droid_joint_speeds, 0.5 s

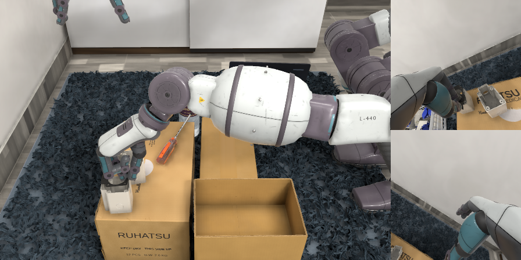R joints 75 6 -35 98 3 -92 36, 831 38 583, 0 0 -100, 100 0 0, 119, tips 21 -13 152, 30 130 154, 6 130 155. L joints 48 18 -15 92 0 -61 35, 758 264 301, 0 0 -100, -96 -27 0, 0, tips 21 -46 153, 25 -64 155, 9 -55 87. Torso joints 180. Camera 603 883 925, -1 -78 -62, -100 1 0

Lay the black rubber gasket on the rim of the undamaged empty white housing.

[0.00, 0.00, 0.00, 0.00, 0.00, 0.00, 0.00, 0.00, 0.000, 0.000, 0.000, 0.000, 0.000, 0.000, 0.000, 0.000, 0.000, 0.00, 0.00, 0.00, 0.02, 0.00, -0.02, 0.00, 1.00, 0.000, 0.000, 0.000, 0.000, 0.000, 0.000, 0.000, 0.000, -0.009, 0.000]
